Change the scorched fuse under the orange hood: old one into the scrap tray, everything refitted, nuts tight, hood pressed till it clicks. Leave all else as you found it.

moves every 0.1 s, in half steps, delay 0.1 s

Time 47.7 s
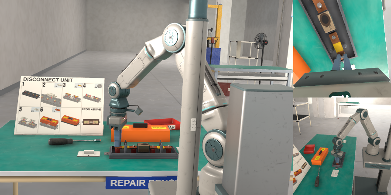C511 R478616571500600500492500400009e532505526

R500498500502380501500
R500498500500380500500
R500498500500380500500
R500498500499380502500
R500498500499380502500
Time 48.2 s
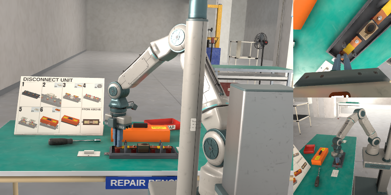C511 R478616571501600500585500447009e537506533

R501498498499386502500
R501498498502428501500
R501498498500472500500
hold
hold
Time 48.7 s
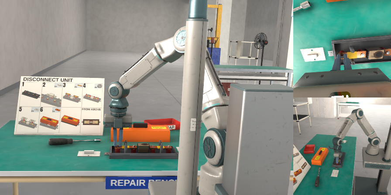C511 R478616571500600500600500509009e542507538

hold
hold
R501498498500500500510
R501498498500500500508
hold
hold
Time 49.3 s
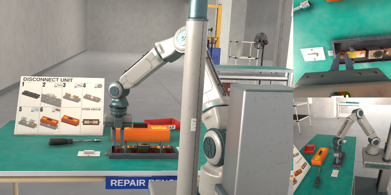C511 R479616571500600500600500509017e542507538

R500500500500526500500
R500500500500570500500
R499500502500604500500
R499500502500616500500
R500500500500616500500
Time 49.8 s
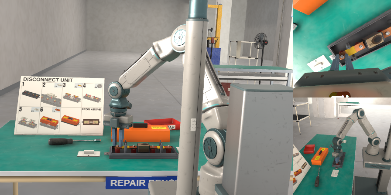C511 R478616571500600500590500457017e540506535

R501500498500616500500
R500500500498616499500
R500500500498616499500
R500500500500618500500e472496471
R501500498501618498500
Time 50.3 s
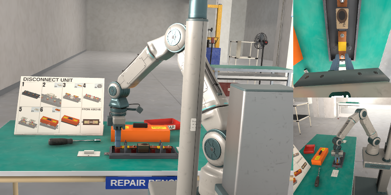C511 R478616571500600500507500400017e534505529

R500498500501616498500
R502500501500616500500
R502500501500616500500
R500500500500616500500
R498500499500616500500
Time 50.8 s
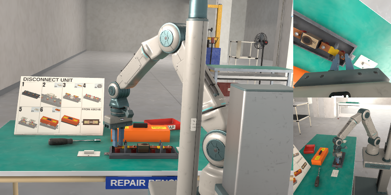C511 R479616571500600500417500445017e528504522

R500500500500616500500
R502500501500616500500
R500500500500616500500
R500500500500616500500
R500500500500618500500
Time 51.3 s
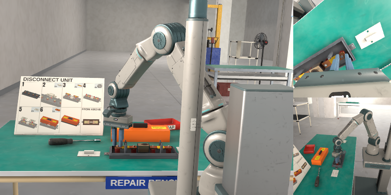C511 R478616571500600500411500545017e523505517

R500500500500618500500
R501500498500616500500
R501500498500616500500
R500500500500616500500
R500500500500600500500e472512474
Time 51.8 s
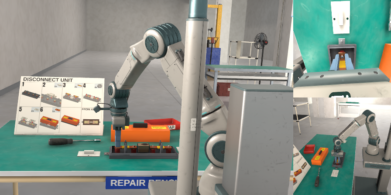C511 R478616571500600500496500600017e517506511

R500500500500574500500
R500498500500544500483
R502500501500518500500
R502500501
hold
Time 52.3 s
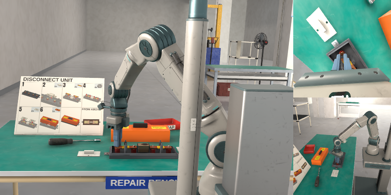C511 R478616571500600500542500591009e512508507

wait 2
R500500500500452500500
R500500500500404500500
R500500500500382500500
R502500501500380500500
R502500501500380500500
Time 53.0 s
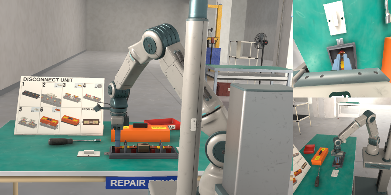C511 R478616571500600500488500599009e516507510

R502500501500380500500
R502500501500380500500
R502500501500378500500
R502500501500380500500
R500500500500380500500
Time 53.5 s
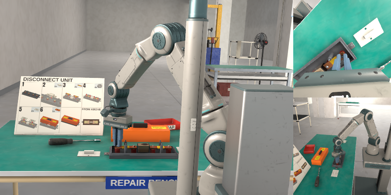C511 R478616571500600500406500535009e523505517

R500500500500380500500
R500500500500380500500
R500500500500380500500
R500500500500378500500e517500520
R500500500500378500500
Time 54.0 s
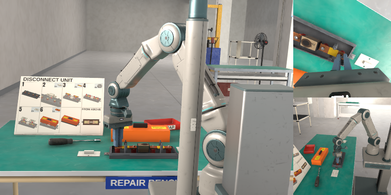C511 R478616571500600501425501434009e529504523

R500500500500380500500
R500500500500380500500
R500500500499380502500
R500500500499380502500
R500500500500380500500
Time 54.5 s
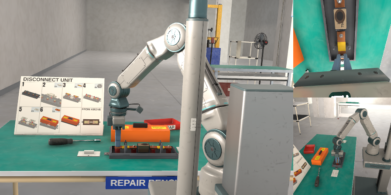C511 R479616571500600500525500403009e534505529

R500500500500380500500
R500500500500380500500
R500500500499380502500e520506522
R500500500499388502500
R500500500502428501500
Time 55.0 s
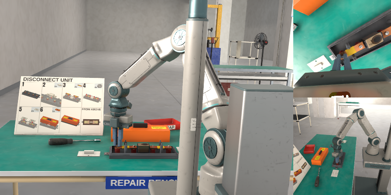C511 R478616571501600500597499477009e540506535

R500500500502472501500
hold
hold
R500500500500500500510
R500500500500500500508
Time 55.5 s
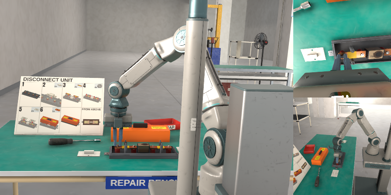C511 R478616571500600501600500509009e542507537

hold
hold
R500500500500508500500
R500500500500546500500
R500500500500590500500
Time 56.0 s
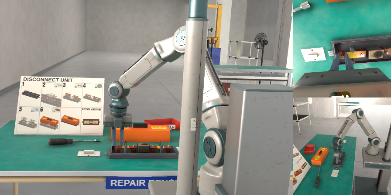C511 R478616571500600501600500507017e541507537

R501500498498612499500
R501500498498616499500
R500498500500616500500
R500498500500616500500
R500500500500616500500
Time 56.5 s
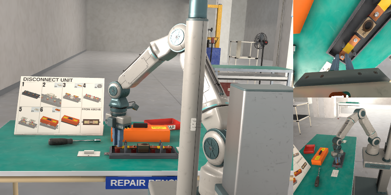C511 R478616571500600500565500424017e536505531

R500500500500618500500
R500500500498618499500
R500500500498616499500
R500500500501616498500
R501500498501616498500
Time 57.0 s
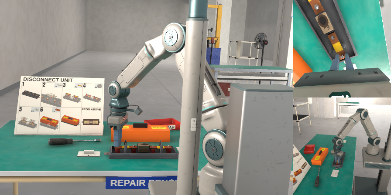C511 R478616571500600500466500406017e531504526

R501500498500616500500
R502500501500616500500
R500500500500616500500
R500500500500616500500
R500500500500618500500
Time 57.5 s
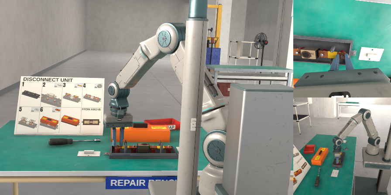C511 R478616571500600500401500483017e526504520

R500498500500618500500e474506472
R500498500500616500500
R500500500500616500500
R502502501500616500500
R500500500500616500500
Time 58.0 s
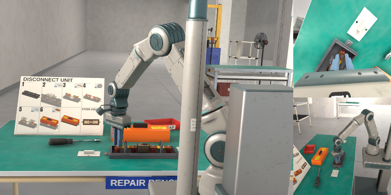C511 R478616571500600500437500578017e520506513

R500500500500616500500
R500500500500612500500
R500500500500588500500
R500500500500558500483
R500500500500530500500
